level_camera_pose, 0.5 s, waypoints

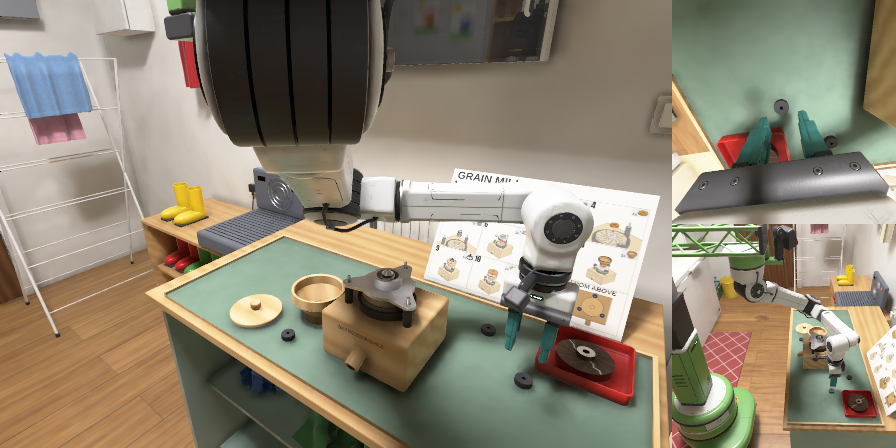R 301 425 485, 0 100 0, -79 0 61, 40. Camera 516, -1 38 92, 100 3 0
R575606371500600500421500561040

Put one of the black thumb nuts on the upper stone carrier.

R576622371500600500421500561040
